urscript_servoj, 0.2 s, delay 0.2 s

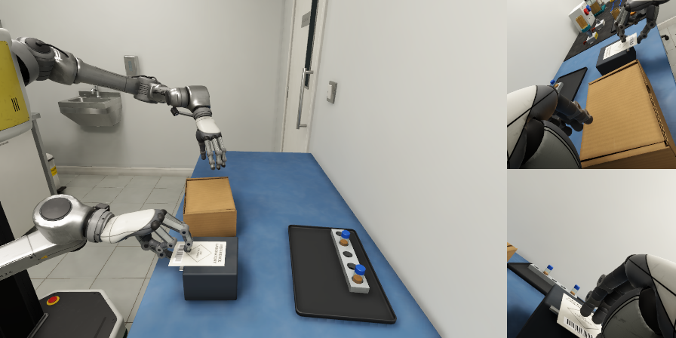R joints 4 33 -30 113 -32 -44 64, 626 -253 85, 64 -1 -77, 77 -1 64, 28, tips 15 29 134, 25 72 135, 7 73 135, -11 44 71. L joints 52 53 -53 109 74 -52 -2, 651 126 140, 5 -9 -99, -47 87 -10, 104, tips 9 10 133, 25 -112 135, 6 -113 135, -11 -113 131. Torso joints 789. Base. Camera 750 -716 480, 6 91 -40, 100 -5 4
servoj([0.0745, 0.5717, -0.5284, 1.9682, -0.5612, -0.7671, 1.1223]) # right
rq_move(187) # right
set_thumb([0.015, 0.029, 0.134]) # right
set_index([0.025, 0.072, 0.135]) # right
set_middle([0.007, 0.073, 0.135]) # right
set_ring([-0.011, 0.044, 0.071]) # right
servoj([0.9041, 0.9249, -0.9282, 1.9005, 1.2861, -0.9034, -0.0265]) # left
rq_move(0) # left
set_thumb([0.009, 0.010, 0.133]) # left
set_index([0.025, -0.112, 0.135]) # left
set_middle([0.006, -0.113, 0.135]) # left
set_ring([-0.011, -0.113, 0.131]) # left
set_torso([0.789])
set_base([0.000, 0.000, 0.0000])

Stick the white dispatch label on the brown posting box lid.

rq_move(220) # right
set_thumb([0.017, 0.035, 0.134]) # right
set_index([0.025, 0.064, 0.136]) # right
set_middle([0.007, 0.066, 0.135]) # right
set_base([0.000, 0.000, 0.0001])
